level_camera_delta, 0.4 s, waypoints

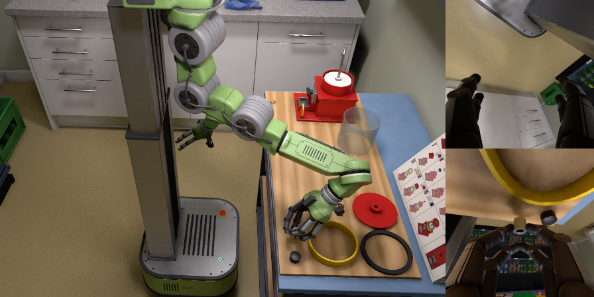R 215 1015 704, -56 82 -13, 22 0 -98, 15, tips 18 -15 146, 18 16 146, -18 5 146, -18 -6 146. L -119 1327 1397, -43 87 26, -82 -25 -51, 126, tips 18 74 147, 18 -74 147, -18 -74 147, -18 74 147. Base. Camera 1939, 1 70 71, 100 -1 0

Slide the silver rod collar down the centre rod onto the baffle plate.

R563445585500455500486t500511496i500484493m500484492r500516492 L500500500
